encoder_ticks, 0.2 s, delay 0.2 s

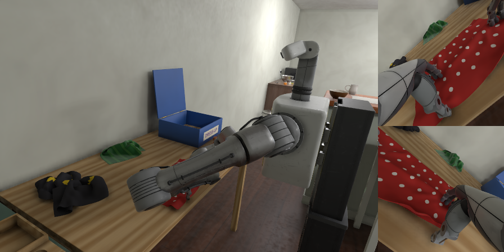R joints 29 53 -67 138 10 -85 79, 469 -169 796, -2 0 -100, 100 9 -2, 89, tips 11 2 134, 25 108 133, 6 106 133, -12 96 132. L joints 50 51 -92 138 8 -86 99, 454 114 797, 0 0 -100, -99 13 0, 86, tips 10 -1 134, 25 -100 135, 7 -107 135, -11 -97 131. Torso joints 691. Base. Camera -34 971 1426, 46 -84 -31, -86 -50 7
2383,2653,1282,3613,2166,1082,2950,89,11,2,134,25,108,133,6,106,133,-12,96,132,2616,2633,996,3622,2144,1075,3173,86,10,-1,134,25,-100,135,7,-107,135,-11,-97,131,691,0,0,2048

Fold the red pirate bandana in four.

2377,2654,1279,3621,2161,1078,2952,92,11,-1,134,25,102,135,6,113,134,-12,103,131,2616,2633,997,3620,2152,1078,3172,84,11,-1,134,25,-99,135,7,-104,136,-11,-97,131,691,0,0,2048
